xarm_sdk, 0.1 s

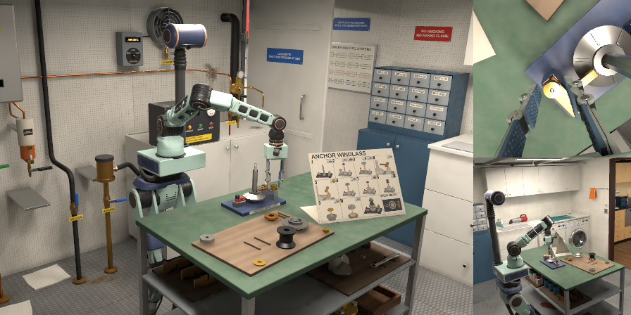R 509 242 956, 2 -1 -100, -48 -88 0, 40. Base. Camera 1873 -1194 1640, -72 64 -28, 66 75 3
arm.set_servo_cartesian([509.3, 242.5, 955.8, -179.8, -1.1, -28.9])
arm.set_gripper_position(248)
base.move(0.0, 0.0, 0.0)

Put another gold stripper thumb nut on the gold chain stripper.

arm.set_servo_cartesian([511.3, 242.0, 971.3, -179.8, -1.1, -28.6])
